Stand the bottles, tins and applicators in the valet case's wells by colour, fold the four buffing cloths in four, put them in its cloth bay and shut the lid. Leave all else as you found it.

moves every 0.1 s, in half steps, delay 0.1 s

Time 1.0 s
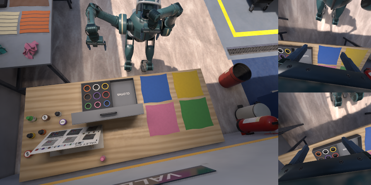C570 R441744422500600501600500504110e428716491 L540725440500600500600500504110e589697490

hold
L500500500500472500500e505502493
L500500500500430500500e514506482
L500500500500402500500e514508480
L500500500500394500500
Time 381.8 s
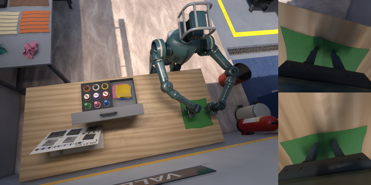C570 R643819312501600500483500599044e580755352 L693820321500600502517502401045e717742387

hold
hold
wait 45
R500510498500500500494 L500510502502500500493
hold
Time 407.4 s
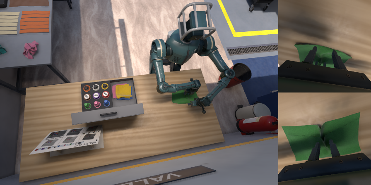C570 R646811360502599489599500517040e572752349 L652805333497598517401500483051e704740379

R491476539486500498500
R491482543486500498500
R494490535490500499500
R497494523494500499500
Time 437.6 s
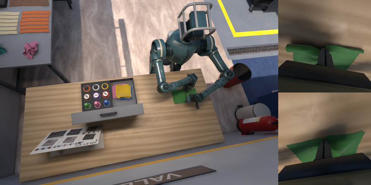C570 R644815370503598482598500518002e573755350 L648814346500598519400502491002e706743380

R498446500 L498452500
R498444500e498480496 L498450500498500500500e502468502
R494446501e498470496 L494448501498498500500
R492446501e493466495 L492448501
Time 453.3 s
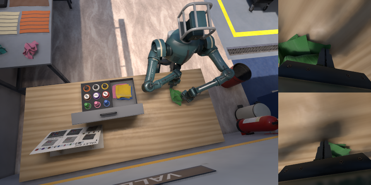C570 R609815376505597478598500521002e542754350 L638820348501600502563501422003e700736377

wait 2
R498490498 L506496499
R496480498500496500500 L510480499
R494468497502486502500 L518464502500504500500
R491462495502474504500e480458498 L525456507500508500500
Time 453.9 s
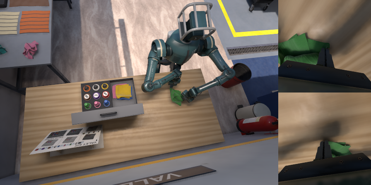C570 R608811375505598479597500525002e541751350 L640816348501600502562501422003e702733378

R491464495502466504500 L529458511500512500500
R491468495503464506500 L532464512500512500500
R491472495505464505500 L532470514500512500500
R491472495505464505500 L532470514500512500500
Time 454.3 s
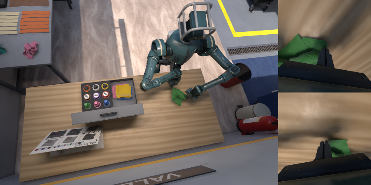C570 R606804374507598483587503549002e536743350 L647808350501600501555501417003e709729382

R491472495503464506500 L530472515500514500500
R493474495503462506500 L530472515500512500500e527480523
R495474495503462506500 L530472517502512500500e525478523
R495474495505464505500 L528470519502512500500
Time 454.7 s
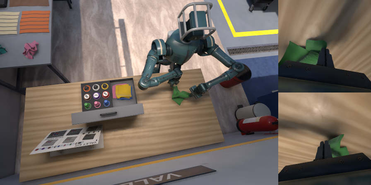C570 R605798373507599487571504571002e532739351 L653802354501600501547501412003e716725388

R495474493505464505500 L527470521500512500500
R495474493502464504500 L523472523500512498500
R497474492502464504500 L521472528500512498500
R497474492503464506500 L520472532500512500500
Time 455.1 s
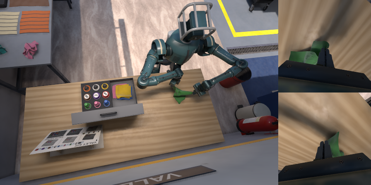C570 R604793372507599491550504587002e529735353 L658796359501600501539501408003e721722393

R497474494503462506500 L520470536500514500500
R499474494503462506500 L519470538502514500500
R499474492505464505500 L518470536502512500500
R499474492505464505500 L518470536500512500500
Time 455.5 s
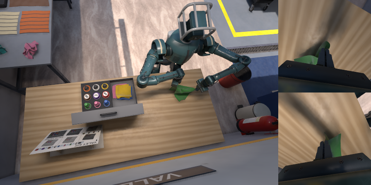C570 R604787370505600496525503597002e529733353 L662789366501600502530501405003e727720400

R501474492502464504500 L518470536500512500500
R499476492503462506500e506480501 L518470536500512500500
R499474492503462506500e506482499 L518470534502512500500e520486536
R499476492503464506500 L518472534500512500500
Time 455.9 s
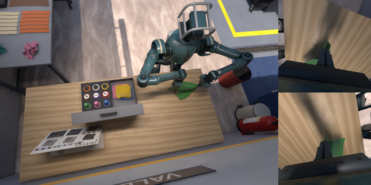C570 R604782369502600499497501600002e529730353 L666783374501600501522501402003e732718407

R499480494502472504500 L513478527500510500500
R500488496502482502500 L510486517500506500500
L505492507
L500498504502502500500
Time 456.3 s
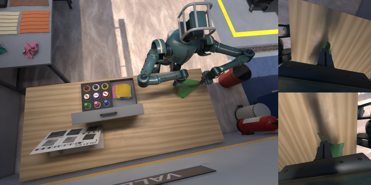C570 R604779367500600501483500599002e530729353 L668779378501600501517501401003e734717412

hold
R500500500
hold
hold
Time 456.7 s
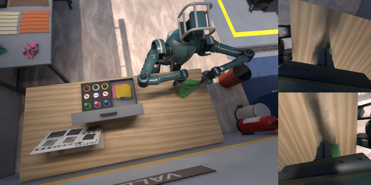C570 R603779368500600501483499599002e530729353 L668779378501600502516502401003e734717412

hold
hold
R500500500500498500500
hold
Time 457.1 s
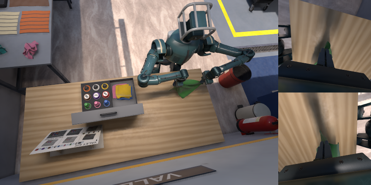C570 R604779367500600500483500599002e530729353 L668779378501600502516502401003e734717412

hold
hold
hold
hold
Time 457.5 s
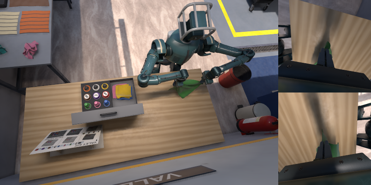C570 R604779367500600500483500598002e530729353 L668779378501600502516502401003e734717412

hold
hold
hold
hold
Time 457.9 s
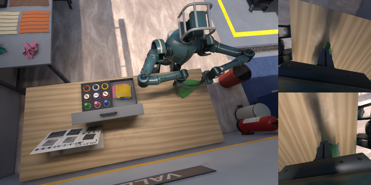C570 R604779367500600501483500598002e530729353 L668779378501600502516502401003e734717412

hold
hold
hold
hold
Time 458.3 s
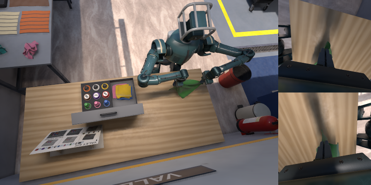C570 R604779367500600501483500598002e530729353 L668779378501600502516502401003e734717412

hold
hold
hold
hold
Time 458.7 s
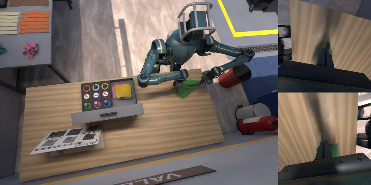C570 R604779367500600501483500598002e530729353 L668779378501600502516502401003e734717412

hold
hold
hold
hold
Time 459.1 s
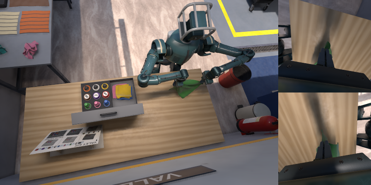C570 R604779367500600501483500598002e530729353 L668779378501600502517502401003e734717412

R500512498 L502512498
R501526494 L501526494
R501544492 L501542490
R501554488 L503554488
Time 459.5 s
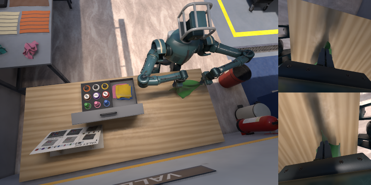C570 R604784366500600501483499598002e530732353 L668784377501600502516502401003e734719410

R502560486 L505558487
R504558483502500502500 L504554483498500498500
R503554477504500502500 L504550479e494516483
R503552471508500501500 L505548475e492514483
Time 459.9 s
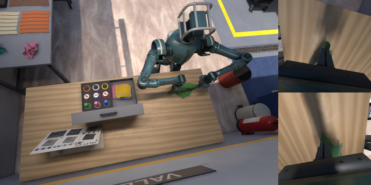C570 R604796363499600502482497598002e530739352 L669796373501600501517501401003e733724407

R504550469510500501500 L505546473
R506550469510500503500 L505544471
R506550469508500501500e510518497 L507542471
R505548471508500501500 L507540471
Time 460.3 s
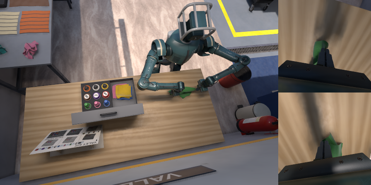C570 R606807356498599510483490598002e532744352 L670805368501600502517501401003e732728403

R503536475506500501500 L504532479
R502524484506500501500 L502522486
R501512492
hold
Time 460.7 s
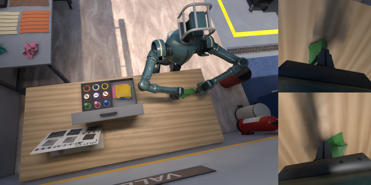C570 R606812353497599514483485597002e533747351 L671811364501600501517501401003e731731401

hold
L500500500
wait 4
R499516512494500499500
R501528522490500497522
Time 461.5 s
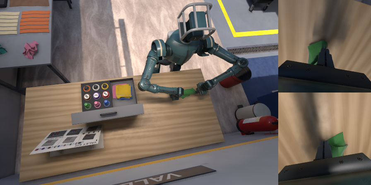C570 R606813353498599513483487598002e533748351 L671811364501600501517501401003e731731401

R500522520492500499500
hold
hold
hold
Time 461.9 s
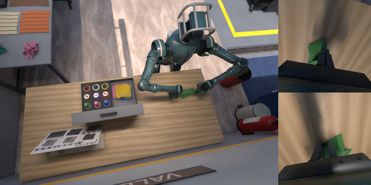C570 R606816356498600509483491598024e533749352 L671811364501600501517501401003e731731401

R500500500
R500496500
R496476498496500498500
R492452499494500499500
R495446513492506499500
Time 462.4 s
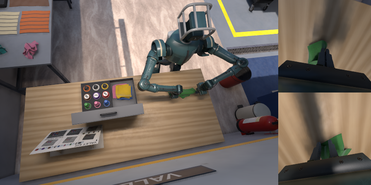C570 R606813356499600507483493598024e531746352 L671811364501600501517501401003e731731401

R505454528494512499512
R515472544496518500500
R523486554498522500500
R525496557498524500500
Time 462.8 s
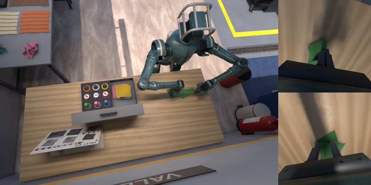C570 R607805363499600503493497600036e534744351 L671811364501600501517501401003e731731401

R525496559498524500500
R525496559498524500500
R525496557498522500500
R519498544498518500500
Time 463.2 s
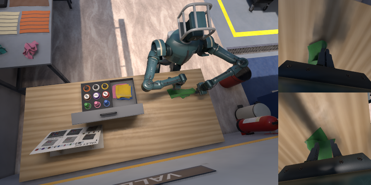C570 R612804375500600501510499599036e543744348 L671811364501600501517501401003e731731401

R513498529500512500500
R506500515
hold
hold
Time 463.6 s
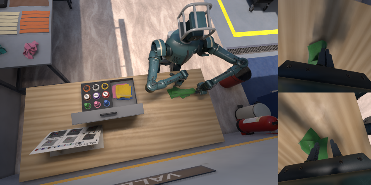C570 R615803380500600500517500598036e547745348 L671811364501600501517501401003e731731401

hold
R504506500
R510514501e510504499
R514524502e514510498
R518532502e518512498
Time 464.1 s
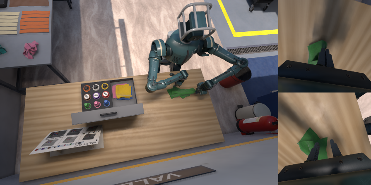C570 R616805380500600501517499599036e549746348 L671810364501600501517501401003e730731401

R518536502e522516499
R518534502e518522500
R510536503e512524503
R504538502
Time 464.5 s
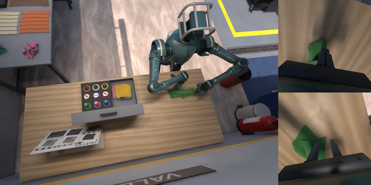C570 R620813381500600501517499599036e553750348 L671811364501600501517501401003e730731401

R500532500
R500524500
R500516500
R500512500
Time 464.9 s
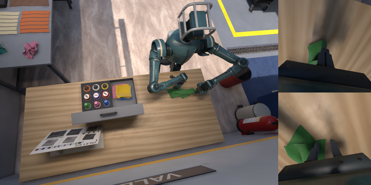C570 R620819381500600501517499599036e553753348 L671811364501600501517501401003e730731401

hold
hold
hold
hold
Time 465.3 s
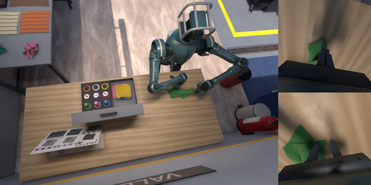C570 R620819381500600500517500599036e553753348 L671811364501600501517501401003e730731401

hold
R500508498502500500494
R500508496
R498508496502500500493
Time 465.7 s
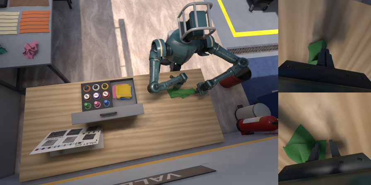C570 R620819380500600499517501599030e553753348 L671811364501600501517501401003e730731401

R498508496
R498506496504500500493
hold
R498508498502500500495
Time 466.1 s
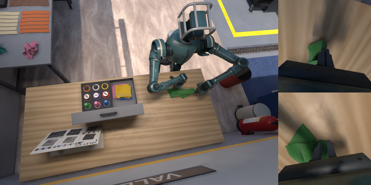C570 R620819379500600500517500598018e552753348 L671811364501600501517501401003e730731401

R498508496
R497508494502500500495
R497508490
R495508493502500502496
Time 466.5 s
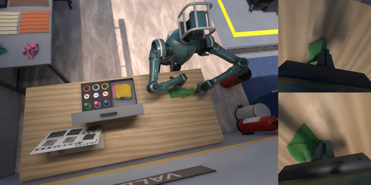C570 R620819378501600500517500599011e551753348 L671810364501600501517501401003e730731401

hold
R498508498
hold
R498508498500502500497
hold
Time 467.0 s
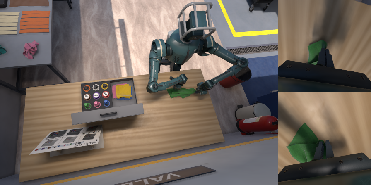C570 R620819378500600501517499598009e551753348 L671810364501600501517501401003e730731401

hold
R498506498
R498502498
hold
R498504498500500502497
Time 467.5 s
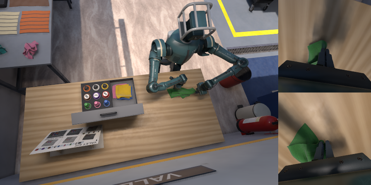C570 R620819378500600501518499598008e551753348 L671811364501600501517501401003e730731401

hold
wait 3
R498500500
R498494500
R498490500500500500497
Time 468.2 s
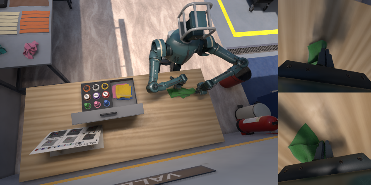C570 R620818378500600501518499598006e551752348 L671810364501600501517501401003e730731401

R498488500
R498480500
R498474498500500502497
R500482498
